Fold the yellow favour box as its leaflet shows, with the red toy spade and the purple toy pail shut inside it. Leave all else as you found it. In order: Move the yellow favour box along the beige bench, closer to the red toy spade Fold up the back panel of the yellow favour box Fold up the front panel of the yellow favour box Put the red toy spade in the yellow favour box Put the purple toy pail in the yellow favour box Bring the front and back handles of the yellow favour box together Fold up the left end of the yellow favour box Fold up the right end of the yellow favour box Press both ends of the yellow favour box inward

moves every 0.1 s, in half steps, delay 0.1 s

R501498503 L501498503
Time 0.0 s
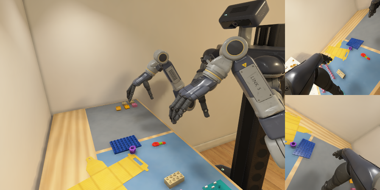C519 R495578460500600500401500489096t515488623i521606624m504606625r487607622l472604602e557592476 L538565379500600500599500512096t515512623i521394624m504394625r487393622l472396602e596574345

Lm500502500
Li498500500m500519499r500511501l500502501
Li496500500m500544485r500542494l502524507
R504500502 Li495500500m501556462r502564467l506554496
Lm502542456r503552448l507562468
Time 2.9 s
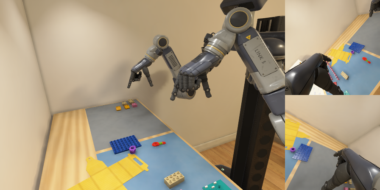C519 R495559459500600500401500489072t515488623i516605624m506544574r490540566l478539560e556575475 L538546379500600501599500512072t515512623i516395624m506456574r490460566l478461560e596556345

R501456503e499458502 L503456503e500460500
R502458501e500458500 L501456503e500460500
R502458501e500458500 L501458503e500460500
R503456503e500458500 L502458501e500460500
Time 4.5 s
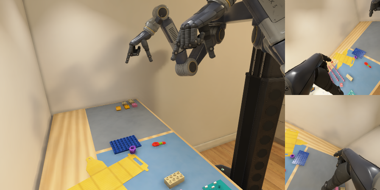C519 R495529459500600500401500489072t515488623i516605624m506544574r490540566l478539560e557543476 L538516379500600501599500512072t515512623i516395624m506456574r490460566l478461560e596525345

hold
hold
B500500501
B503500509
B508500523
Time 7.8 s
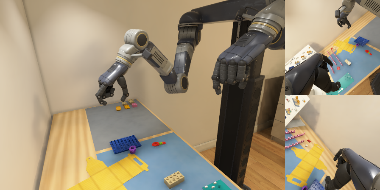C519 R472558391496600507420501440033t517513613i516579610m506544574r490540566l478539560e538555442 L558537362508599512597490523035t515488624i516420625m506456574r490460566l478461560e640526335

R434584514502498505500t500503496i501497499 L463560576511530496500t500491500i500512500
R433584516505498504500t500503499i500497500 L465556572511528496500t500492500i500511500
R434584514505496504500t499502499i500497499 L479534545507518499500t500491500i500510500
R437584513504496506500t500507499i501494498m500500498r500500498l501500498 Lt500490500i500505500
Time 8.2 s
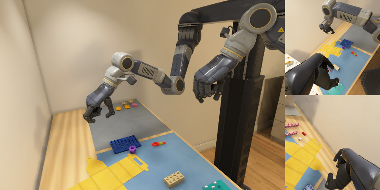C519 R457577393493599510422501438025t517519607i516574608m506544574r490541566l478539560e535559448 L550550377514597517599485501017t515477624i516434625m506456574r490460566l478461560e630534337

R444582512502498505500t500501500i500498500m501500500r500499500l501500500 Lt500494500
R452580509502498505500t501503499i501495499m500500498r500500499l500500498 L502498501t500491498i501511497m500500499r500500499l501500499
R462580507t500498500i499503501m500500501r500500501l500500501 Lt500498500i500502500m500500501r500501500l501500500
R471578506501498503500 Lt501493498i501507498m500500499r500500499l501500499
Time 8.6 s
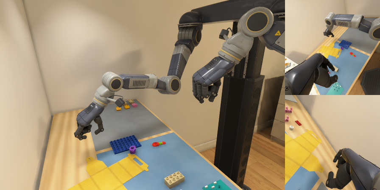C519 R445595395490599513423501436019t517523606i517569607m506544573r490540565l479539559e531559451 L550550378514597518599486500003t515467624i516443624m506456574r490460566l479461560e629535337

R482568505t500498501 Lt502483494i503513494m500500497r500500497l500500498
R492556503 Lt500499500i500501500m500500499r500499500l500500499
R497540501 Lt500496499i500504499m500500499r500500499l500500499
R499524502 Lt501491497i501509497m500500497r500500497l501500497
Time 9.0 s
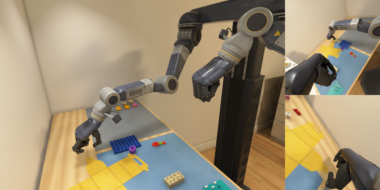C519 R441610396490599513423501436023t517521606i516573607m506544574r490540566l479539560e528558453 L550550378514597518599486500000t516461622i517447623m506456572r490460565l479461558e629535337

R501508503501500503500 Lt499505502i498493502m500500502r500500501l500500501
Lm500500502
R502498501 Lm500500502r500500502l500500502
Lm500500501r500500501l500500501
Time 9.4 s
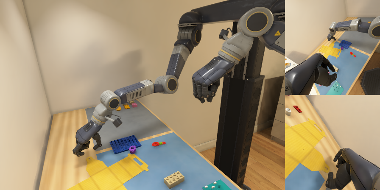C519 R441612396489598514423500436023t517521606i516573607m506544574r490540566l479539560e528559454 L550550378514597518599486500000t515465624i516442625m506456574r490460565l478461559e629535337

hold
Li500499500
R501496503 L503498503
hold
hold
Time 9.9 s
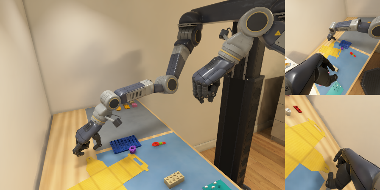C519 R441612396489598514423500436023t517521606i516573607m506544574r490540566l479539560e528559453 L550550378514597518599486500003t515466625i516440625m506456574r490460566l478461559e629535337

R503498503
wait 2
R502520501
R500538500498500499500
R499540502
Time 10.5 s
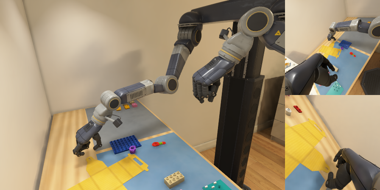C519 R441614396489598514423500436023t517521606i516573607m506544574r490540566l479539560e528559454 L550550378514597518599486500003t515466625i516440625m506456574r490460566l478461559e629535337

R499534502
R499528502
R501518503
R503508503
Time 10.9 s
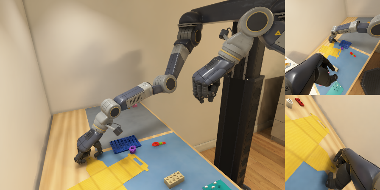C519 R441621396489599513423500436023t517521606i516573607m506544574r490540566l479539560e526558454 L550550378514597518599486500003t515466625i516440625m506456574r490460566l478461559e629535337

hold
R503506503i500500501
Rt500504500i500497501
Rt500505500i500496501
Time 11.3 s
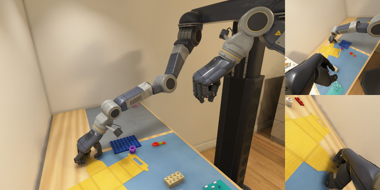C519 R440622395489599513423499436022t517521606i517573607m506544574r490540566l479539560e526557454 L550550378514597518599486500003t515466625i516440625m506456574r490460566l478461559e629535337

Ri500496501
Ri501496501
Rt501502500i501496501
R506506505i501496501
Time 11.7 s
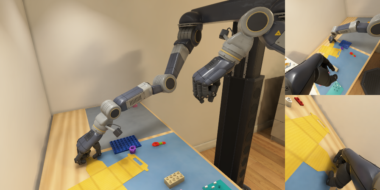C519 R440622395489599512423499436016t517526606i517569607m506544574r490540566l479539560e526557454 L550550378514597518599486500003t515466625i516440625m506456574r490460566l478461559e629535337

Rt501502500i500496501
Rt500503500i500496501
Rt500500499i500499500
Rt500502499i500497499m500500497r500500498l500500498
Rr500500497l501500497
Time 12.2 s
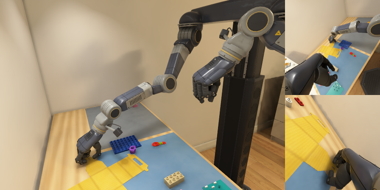C519 R440622395489599512423499436013t517527607i518565608m506544574r490540566l479539560e526557454 L550550378514597518599486500003t515466625i516440625m506456574r490460566l478461559e629535337

Rt500504499i500496499m500500497
Rm500500497r500500497l501501497
Rm500500497r500500497
Rm500500497l500500498
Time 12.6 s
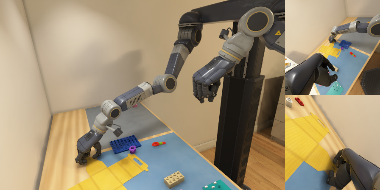C519 R440622395489599512423499436013t517527607i517566607m506544570r490540562l479540556e526557454 L550550378514597518599486500003t515466625i516440625m506456574r490460566l478461559e629535337

R503506503m500500497r500500497l500500498
R497500501502500501500
R489494499504500502500m500500497r500501498l500501498
R483482494505500504500
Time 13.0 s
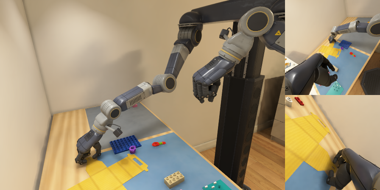C519 R440622395488598513423500436013t517527607i517566607m506544566r490540559l479540554e526557453 L550550378514597518599486500003t515466625i516440625m506456574r490460566l478461559e629535337

R484472493507500508500
R491462496509500509500m500501499r500501499l500501499
R496456500511500509500 L503498503
R499452502513500510500
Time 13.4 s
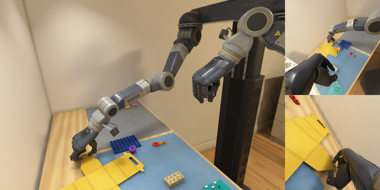C519 R436616394483597519423500436013t517527607i517566608m506544564r490541558l478541552e523554451 L550550378514597518599486500003t515466625i516440625m506456574r490460566l478461559e629535337

R500450504515500511500
R502452510515500511500
R503454512513500510500
R504460515511500509500
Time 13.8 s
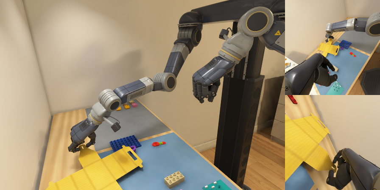C519 R436605395475592529423500436013t517527607i517566608m506545564r490542558l478542552e525554451 L550550378514597518599486500003t515466625i516440625m506456574r490460566l478461559e629535337

R504466515509500509500
R503478512508500506500
R503486508505500502500
hold
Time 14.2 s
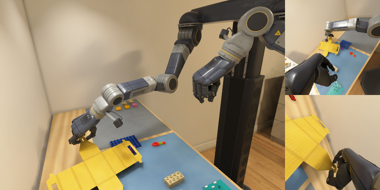C519 R436599398470589535423500436013t517527607i517566608m506545564r490542558l478542552e527556451 L550550378514597518599486500003t515466625i516440625m506456574r490460566l478461559e629535337

hold
hold
hold
R523498532e526526514
R542498563
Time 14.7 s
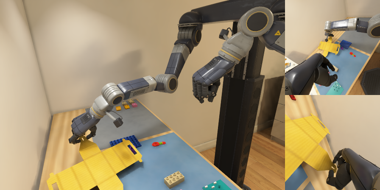C519 R436598398470589536423500436013t517527607i517566608m506545564r490542558l478542552e527556451 L550550378514597518599486500003t515466625i516440625m506456574r490460566l478461559e629535337

R551500576
R554500573500502500500
R562500566
R567500561
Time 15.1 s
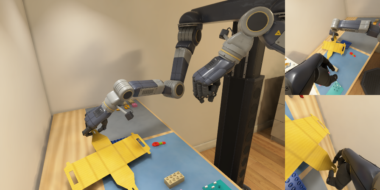C519 R446598412470589535423499436013t517527607i517566608m506545564r490542558l478542552e539568461 L550550378514597518599486500003t515466625i516440625m506456574r490460566l478461559e629535337

R575500557501502498500
R581500553501504498500
R586500548
R591500546502504501500
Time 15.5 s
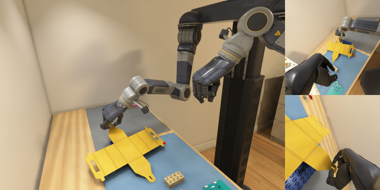C519 R462598424471589536422499437013t517527607i517566608m506545564r490542558l478542552e551576474 L550550378514597518599486500003t515466625i516440625m506456574r490460566l478461559e629535337

R592500544
R592500544501504498500
R592500544
R592500544501504498500
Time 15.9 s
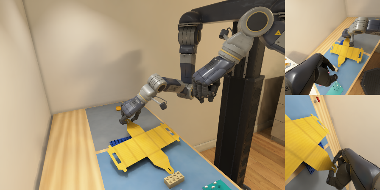C519 R482598434471588536421499439013t517527607i517566608m506545564r490542558l478542552e562579489 L550550378514597518599486500003t515466625i516440625m506456574r490460566l478461559e629535337

R589502545
R586502548501504498500
R576500555501506498500
R563500560500508500500
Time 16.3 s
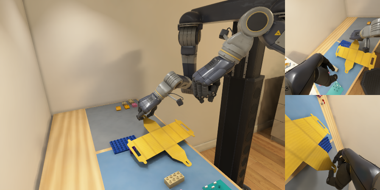C519 R501598443472588537420500441013t517527607i517566608m506545564r490542558l478542552e571578506 L550550378514597518599486500003t515466625i516440625m506456574r490460566l478461559e629535337

R548500568500510500500
R533500577501512498500
R516500584501512498500
R502502591501514498500e537458563
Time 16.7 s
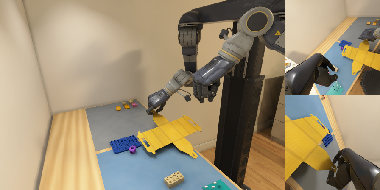C519 R512598458475589539416499446013t517527607i517566608m506545564r490542558l478542552e578571522 L550550378514597518599486500003t515466625i516440625m506456574r490460566l478461559e629535337

R493502592500514500500
R487502591500512500500
R481504590500510500500
R475504588500508500500
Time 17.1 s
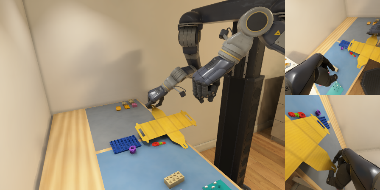C519 R511599478479589541411500455013t517527607i517566608m506545564r490542558l478542552e587561534 L550550378514597518599486500003t515466625i516440625m506456574r490460566l478461559e629535337

R471508583500506500500
R469512578498504499500e517466525
R472522566495502498500e508472526
R477534551492502498500e502480519
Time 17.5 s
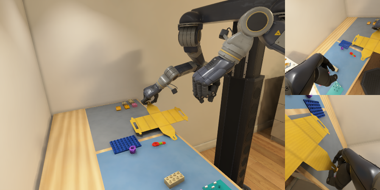C519 R505601494482589542409500459013t517527607i517566608m506545564r490542558l478542552e594553540 L550550378514597518599486500003t515466625i516440625m506456574r490460566l478461559e629535337

R482548534490502498500e499490511
R489556519489500495500
R493556510489500495500
R498550505490500498500
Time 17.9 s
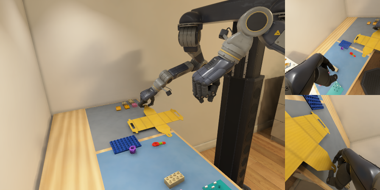C519 R500611504485593535408501460013t517527607i517566608m506545564r490542558l478542552e593550543 L550550378514597518599486500003t515466625i516440625m506456574r490460566l478461559e629535337

R501544503490500498500
R502538501493500497500t499502499r500501500
R502522501t500501500i500499500r500501500
R502506501497500501500t500499500i500501500r500499500
